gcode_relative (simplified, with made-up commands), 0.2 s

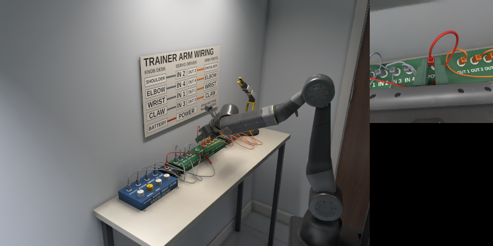R 615 -151 921, 67 -27 -69, -38 -93 0, 11. Base. Camera 247 1079 1463, 32 -89 -34, -94 -33 -1

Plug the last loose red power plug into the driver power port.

G91 G1 X2.7 Y0.9 Z-1.9 A-0.4 B-0.1 C-5.2 S0.0
